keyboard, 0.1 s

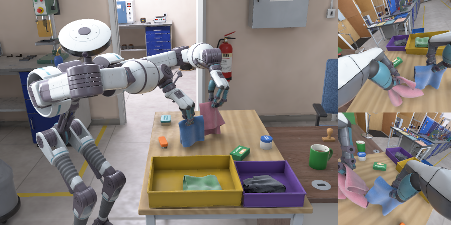R 75 611 1424, 20 97 13, 55 0 -83, 1, tips 23 38 154, 29 61 154, 5 59 154. L 206 569 1522, -22 97 -15, -57 0 82, 0, tips 23 -38 153, 31 -58 154, 6 -55 152. Base. Camera 757, -1 37 93, 100 3 0

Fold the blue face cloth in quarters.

R> d5 f4 s8 x1 L> d4 f2 s5 q1 j1
